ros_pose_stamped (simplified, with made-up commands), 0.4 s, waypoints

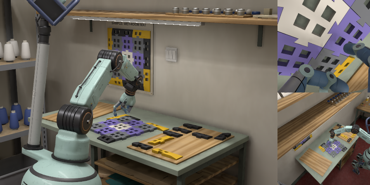R 560 307 67, 3 37 -93, 7 93 37, 65, tips 0 29 103, 41 23 147, -40 23 147. Base. Camera -1079 -1336 749, 71 66 -23, 68 -73 0
pose: {position: {x: 0.5604, y: 0.3070, z: 0.0665}, orientation: {x: 0.035, y: 0.981, z: 0.189, w: 0.007}}
gripper: {position: 0.0649}
thumb: {thumb_x: 0.0000, thumb_y: 0.0285, thumb_z: 0.1026}
index: {index_x: 0.0407, index_y: 0.0233, index_z: 0.1471}
middle: {middle_x: -0.0400, middle_y: 0.0227, middle_z: 0.1465}
base: {forward: 0.0000, left: 0.0000, turn_left: 0.000}

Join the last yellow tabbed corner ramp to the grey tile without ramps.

pose: {position: {x: 0.5094, y: 0.1531, z: 0.0785}, orientation: {x: 0.032, y: 0.988, z: 0.151, w: 0.001}}
gripper: {position: 0.0651}
thumb: {thumb_x: 0.0000, thumb_y: 0.0284, thumb_z: 0.1019}
index: {index_x: 0.0407, index_y: 0.0234, index_z: 0.1470}
middle: {middle_x: -0.0402, middle_y: 0.0229, middle_z: 0.1465}
base: {forward: 0.0000, left: 0.0001, turn_left: 0.000}
